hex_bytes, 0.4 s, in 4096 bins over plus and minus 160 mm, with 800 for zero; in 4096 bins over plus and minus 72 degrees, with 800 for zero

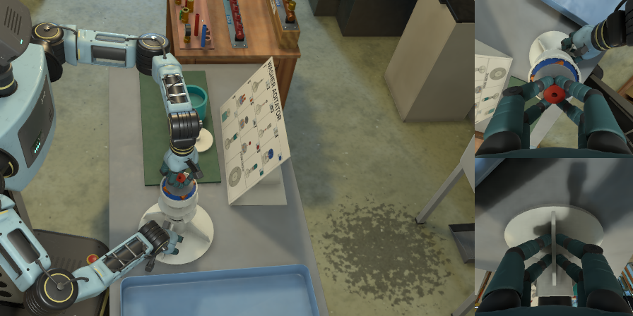R -32 1459 800, 15 88 45, -94 0 33, 1, tips 19 -9 130, 19 8 131, -19 9 131, -19 -8 131. L -8 1232 867, 0 100 0, -83 0 -56, 0, tips 20 8 129, 19 -8 129, -19 -9 130, -19 10 130. Base. Camera 1516, 9 79 61, 99 -12 0

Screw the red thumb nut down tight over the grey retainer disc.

800800800800800800FFF8008008008008008008008008008008008007F98048008027F7D46FFF80080080080080D7F98008008008007F37F9800800800
